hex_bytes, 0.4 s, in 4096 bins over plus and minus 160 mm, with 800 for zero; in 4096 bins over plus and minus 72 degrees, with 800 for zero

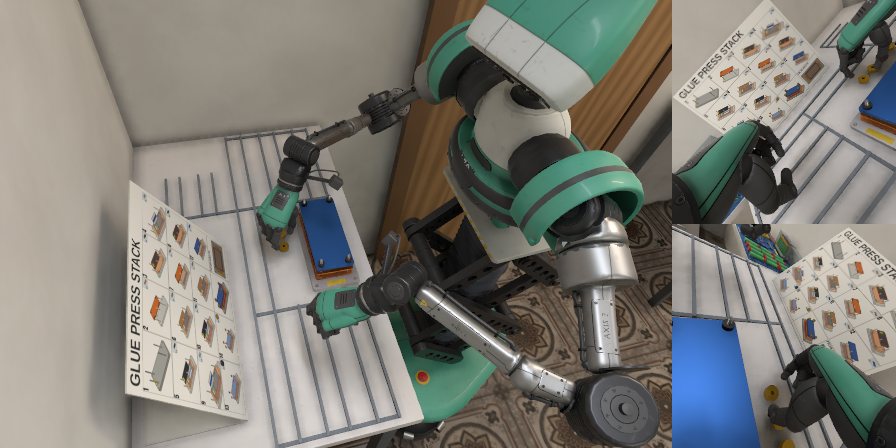R -69 904 663, 0 100 0, -50 0 -87, 26, tips 15 16 124, 15 71 125, 6 44 74, -10 40 66, -22 39 59. L 49 828 412, 1 100 1, 100 0 -7, 9, tips 18 -30 107, 18 -64 108, 7 -43 74, -10 -40 66, -21 -39 60. Base. Camera 948, 5 78 62, 100 -6 0

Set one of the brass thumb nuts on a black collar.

80580480B800800800C1F8018438068017F67FE800800800800800800800800800800800800800800800E92800800800800800800800800800800800800800800800800800800
